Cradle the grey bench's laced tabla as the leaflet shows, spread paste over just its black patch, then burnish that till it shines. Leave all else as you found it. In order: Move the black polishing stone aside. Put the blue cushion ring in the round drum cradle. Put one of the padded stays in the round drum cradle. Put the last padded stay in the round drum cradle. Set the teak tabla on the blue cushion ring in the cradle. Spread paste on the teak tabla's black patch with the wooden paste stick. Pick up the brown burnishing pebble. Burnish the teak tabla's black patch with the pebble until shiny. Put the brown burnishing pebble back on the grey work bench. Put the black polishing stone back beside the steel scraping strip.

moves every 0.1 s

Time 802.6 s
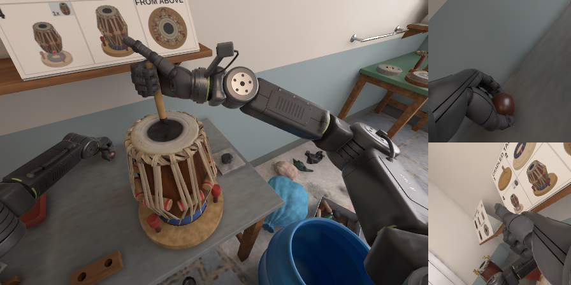C542 R463530322429490431432487572000t555580567i519536549m505534547r490533546l475539552e576567319 L391635380496599513525514404042t512488604i518435605m503433605r489438602l477438591e402576279 E486543

R493501500
R490501496
R490500493r499502498
R490500491
R491500490
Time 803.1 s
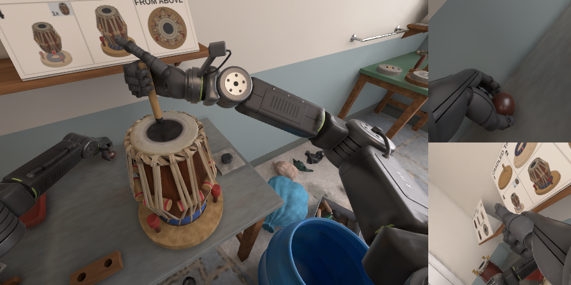C542 R459530321428491431432487572000t555580567i519536549m505534547r490532546l475539551e574566320 L391635380496599513525514404042t512488604i518435605m503433605r489438602l477438591e402576279 E486543

R493500489
R495500489
R496500488
R497500488
R498500487
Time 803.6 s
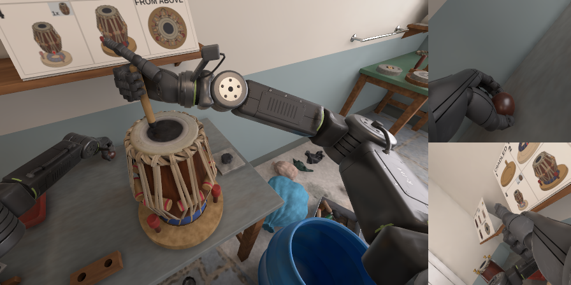C542 R457530317429491431432487572000t555580567i519536549m505534547r490532546l475539551e573563320 L391635380496599513525514404042t512488604i518435605m503433605r489438602l477438591e402576279 E486543

R500500487
R501500487
R503500487
R504500488
R505500489
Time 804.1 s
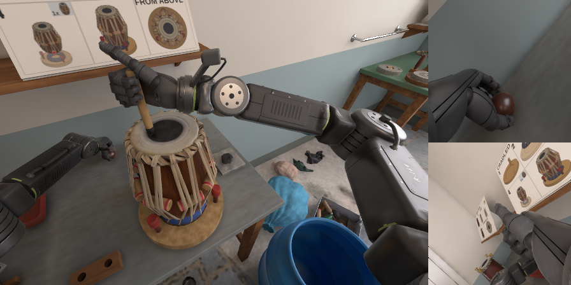C542 R457530312429491431432487572000t555580567i519536549m505534547r490532546l475539551e575559320 L391635380496599513525514404042t512488604i518435605m503433605r489438602l477438591e402576279 E486543

R506500489
R507500490
R508500491
R509500492
R510500493
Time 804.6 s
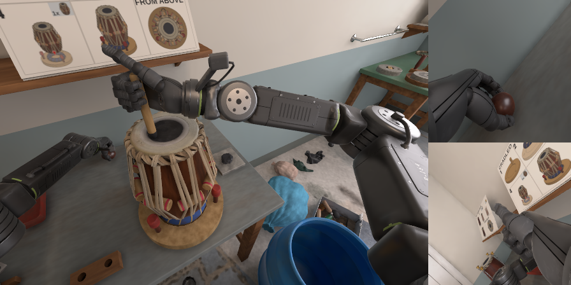C542 R460530309429491431432487572000t555580567i519536549m505534547r490532546l475539552e579557319 L391635380496599513525514404042t512488604i518435605m503432605r489438602l477438591e402576279 E486543

R511500495
R512500496
R512500497
R512500499 Lt503467490r500504500
R511500500
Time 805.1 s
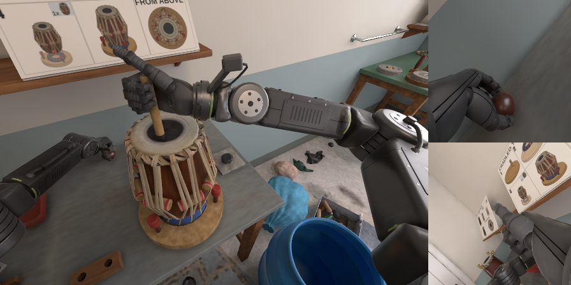C542 R465530308429490431432487572000t555580567i519536549m505534547r490532546l475539552e583558317 L391635380496599513525514404042t512488604i518435605m503432605r489438602l477438591e402576279 E486543

R511500501
R510500502
R508500503
R502500501
R495500497
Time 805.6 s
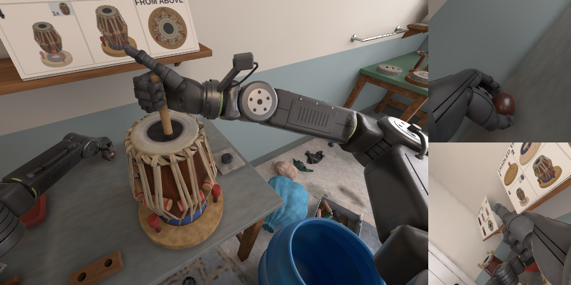C542 R468530309429490431432487572000t555580567i519536549m505534547r490532546l475539552e585561316 L391635380496599513525514404042t513488605i517435605m503433605r489438602l477438591e402576279 E486543

R489500495
R487500496
R487500497r500502498
R488500499
R488500501
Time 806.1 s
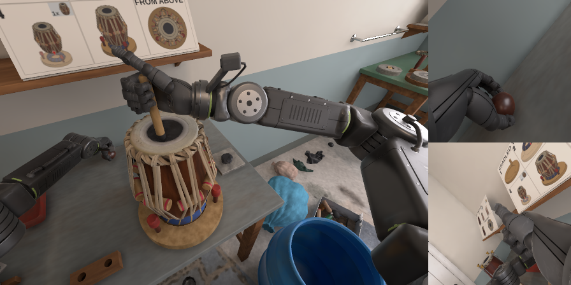C542 R463530308429491431432487572000t555580567i519536549m505534547r490532545l475539551e582557318 L391635380496599513525514404042t513488605i517435605m503433605r489438602l477438591e402576279 E486543

R488500503
R489500505 Lt501467490i500518496r501505499
R490500505
R491500507
R492500508
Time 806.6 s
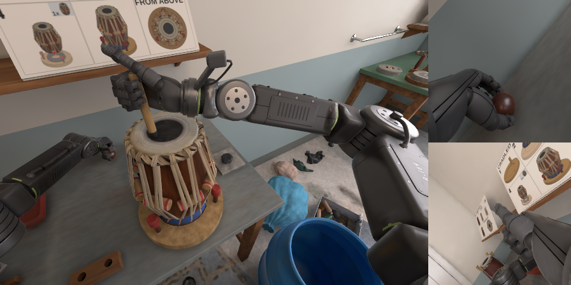C542 R459530310429491431432488572000t555580567i519536549m505534547r490532545l475539551e577557320 L391635380496599513525514404042t513488605i518435605m503433605r489438602l477438591e402576279 E486543

R493500509
R495500510
R497500511
R499500511
R500500511
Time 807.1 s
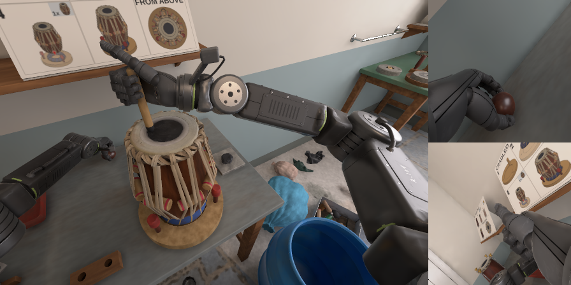C542 R457530315429491431432488572000t555580567i519536549m505534547r490532545l475539552e574562320 L391635380496599513525514404042t513488605i519435605m503433605r489438602l477438591e402576279 E486543

R502500511
R503500511
R505500511
R506500509
R506500507
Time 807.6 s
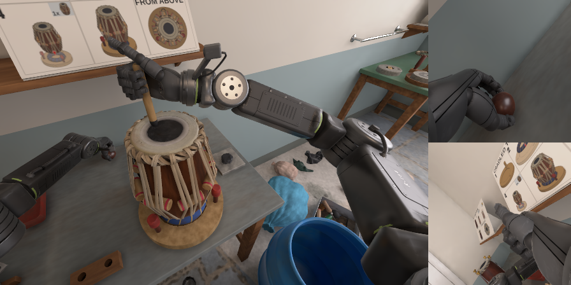C542 R458530319429490431432487572000t555580567i519536549m505534547r490532545l475539552e573566320 L391635380496599513525514404042t513488605i519435605m503433605r489438602l477438591e402576279 E486543

R505500504
hold
hold
hold
R502501499
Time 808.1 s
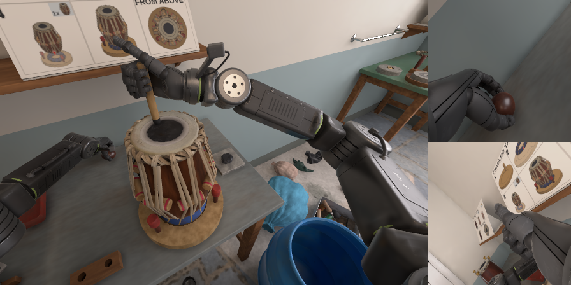C542 R459530321429490431432487572000t555580567i519536549m505534547r490532545l475539552e573567320 L391635380496599513525514404042t513488605i519435605m503433605r489438602l477438591e402576279 E486543

R505501499
R509500500
R511500501 Lt500467490r501505499
R510501501
R507501499
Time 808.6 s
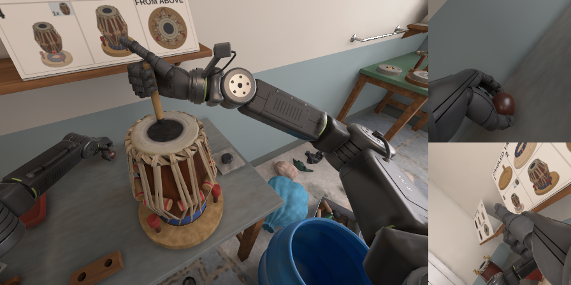C542 R462530321429490431432487572000t555579567i519536549m505534547r490532545l475539552e575568319 L391635380496599513525514404042t513488605i519435605m504433605r489438602l477438591e402576279 E486543

R505500497
R505500497r500501498
R505501498
R504501501
R501500502r500501498
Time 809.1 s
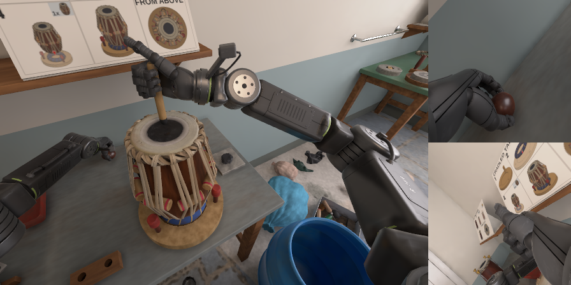C542 R463530320429490431432487572000t555579567i519536549m505534547r490532545l475539552e577569318 L391635380496599513525514404042t512488604i519435605m504433605r489438602l477438591e402576279 E486543

R499500502
R498501500r500502498
R501501495
R504501490
R505500489
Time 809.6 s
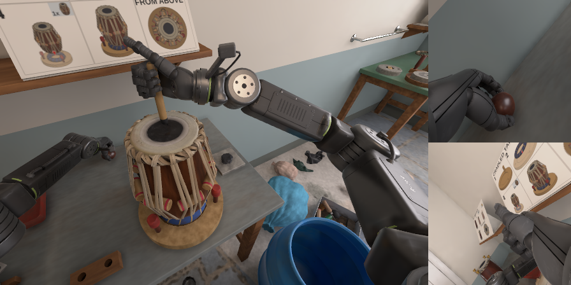C542 R463530320428491431432487572000t555579567i519536549m505534547r490532544l475539552e577568318 L391635380496599513525514404042t512488604i519435605m504433605r489438602l477438591e402576279 E486543

R504500489r500501498
R503500491
R502500492
R503500495r499502498
R504500497
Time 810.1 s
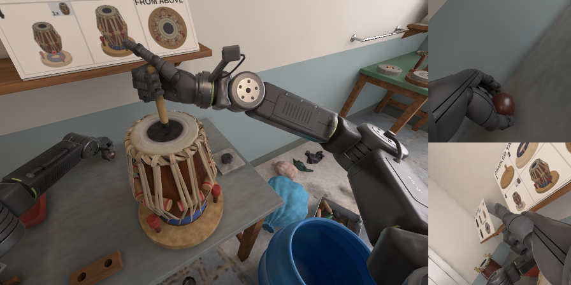C542 R465530317429491431432487572000t555579567i519536549m505534547r490532543l475539552e579567317 L391635380496599513525514404042t512488604i519435605m504433605r489438602l477438591e402576279 E486543

R503500500
R501500502r500501498
R499501502
R497501500
R493501498r500501498
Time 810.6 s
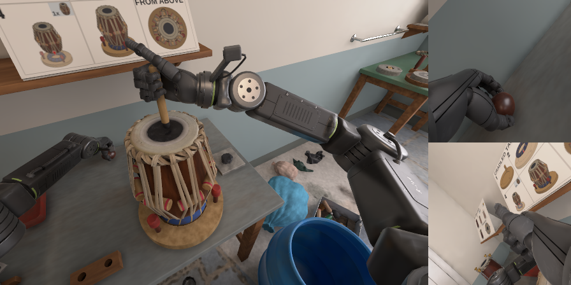C542 R465530317429490431432487572000t555579567i519536549m505534547r490532541l475539552e579567318 L391635380496599513525514404042t512488604i519435605m504433605r489438602l477438591e402576279 E486543

R489500497
R486500497
R486500497
R490500497
R494501497
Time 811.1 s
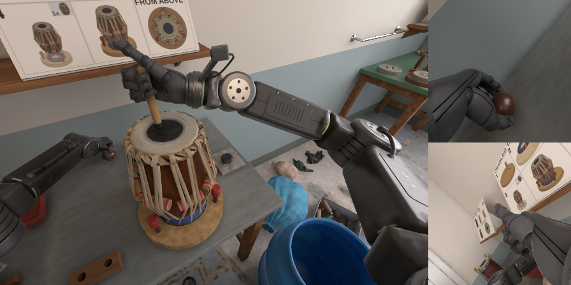C542 R460530317429491431432487572000t555579567i519536549m505534547r490531540l475539552e576565319 L391635380496599513525514404042t512488604i519435605m504433605r489438602l477438591e402576279 E486543

R497500499
R498500501
R497500501
R496500499 Lt502467490
R497501497
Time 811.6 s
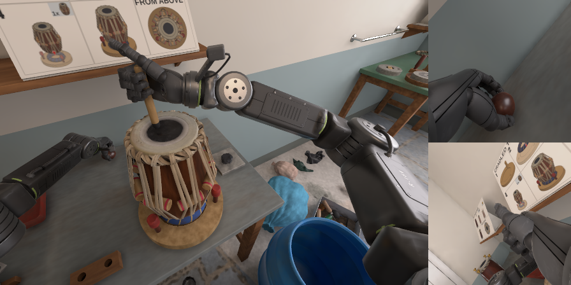C542 R459530317428491431432488572000t555579567i519536549m505534547r490531540l475539552e575565320 L391635380496599513525514404042t512488604i519435605m504433605r489438602l477438591e402576279 E486543

R498500496
hold
R499500498
hold
hold
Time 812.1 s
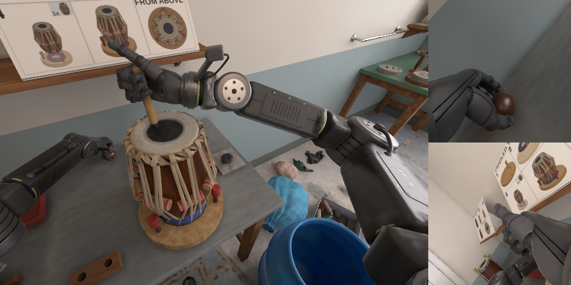C542 R458530317428491431432487572000t555579567i519536549m505534547r490532540l475539552e575564320 L391635380496599513525514404042t513488605i519435605m504433605r489438602l477438591e402576279 E486543

R500491499
R503484501
R516481509499503501500
R532485518499507501500
R546491527500511500500
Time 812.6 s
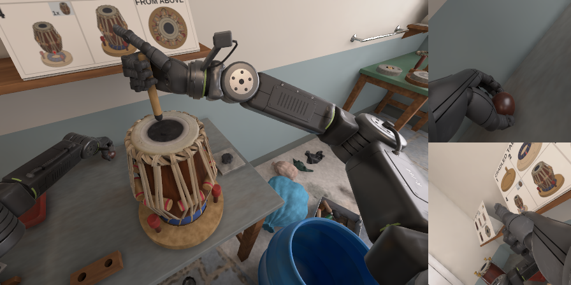C542 R463525320426490433434488574000t555579567i519536549m505534547r490532540l475539552e578562319 L391635380496599513525514404042t513488605i519435605m504433605r489438602l477438591e402576279 E486543

R552496531500512500500
R551502535499512499500i500501500m500501500r500501502
R547508538499512499500
R538516543499512499500r500501501e520514484
R529524546500512500500m500501500r500501501e510517489
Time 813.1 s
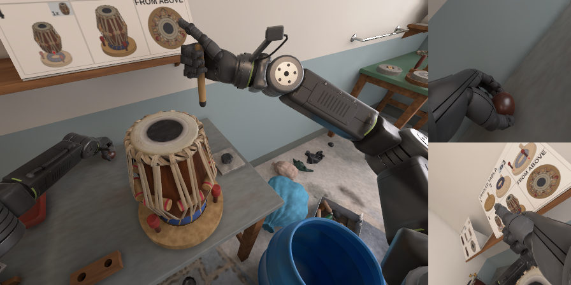C542 R483527336415490448449489585000t555579567i519536550m505534548r490532541l475539552e593565310 L391635380496599513525514404042t513488605i519435605m504433605r489438602l477438591e402576279 E486543

R517531548499513500500i500502497m500503497r500501498e503517494
R508537548499515499500e499515497
R501540547499517499500
R496542545499517499500
R491543544499516499500
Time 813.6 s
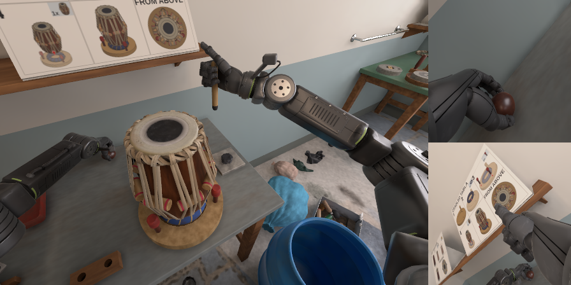C542 R486542358406490467468490594000t555579567i519536549m505534547r490531540l475539552e593572309 L391635380496599513525514404042t513488605i519435605m504433605r489438602l477438591e402576279 E486543

R488543543499515499500
R485544542499515499500
R484544541499514499500
R483544541499513499500
R482545541499513499500
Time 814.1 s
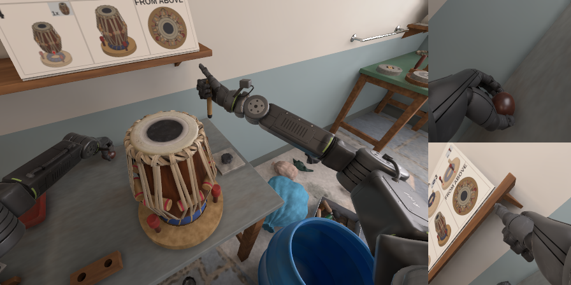C542 R480561377401491487488492599000t555579567i519536549m505534547r490531540l475539552e582580312 L391635380496599513525514404042t513488605i519435605m504433605r489438602l477438591e402576279 E486543

R482545541499513499500
R482544541499514499500
R482544541499514499500
R482543540500514499500
R483542535499512499500
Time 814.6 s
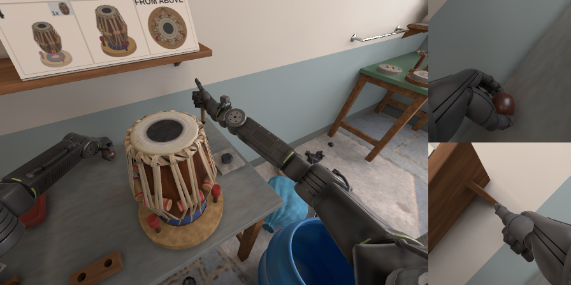C542 R473579396400492505506493600000t555579567i519536549m505534547r490531540l475539552e561594312 L391635380496599513525514404042t513488605i519435605m504433605r489438602l477438591e402576278 E486543

R486541529499511499500
R490540519
R493540511
R495535503499502500500
R496528499
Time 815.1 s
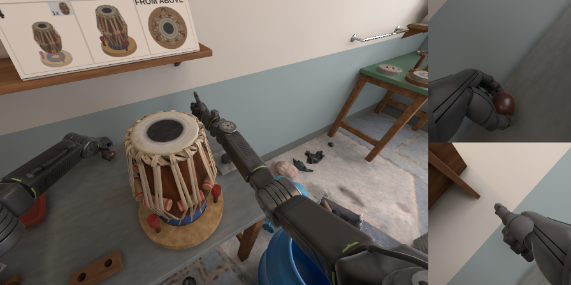C542 R469596405401493515515493599000t555579567i519536549m505534547r490531540l475539552e538600307 L391635380496599513525514404042t513488605i519435605m504433605r489438602l477438591e402576278 E486543

R498516498
hold
Ri500501498
Rm500502498
hold
R501499498
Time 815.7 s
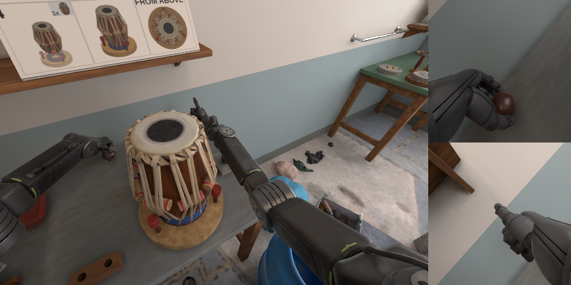C542 R469601405401493515516494599000t555579567i519536548m505534546r490531540l475539552e535601306 L391635380496599513525514404042t513488605i519435605m504433605r489438602l477438591e402576278 E486543

R501501499
R501503499500500499500
R501504499499500499500
R501505499
R501505499499500499500
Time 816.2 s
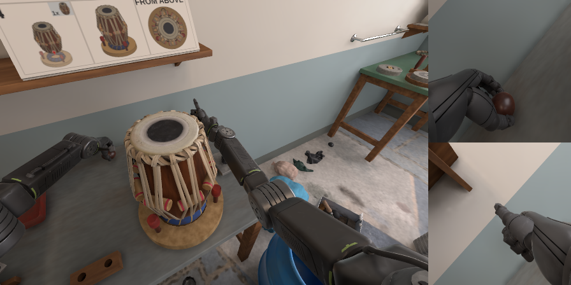C542 R469603405401494515516495599000t555579567i519536548m505534546r490531540l475539552e535600306 L391635380496599513525514404042t513488605i519435605m504433605r489438602l477438591e402576278 E486543

R501505499499500499500
R501505499499500498500
R501505499
R500505499499500499500
R500505499
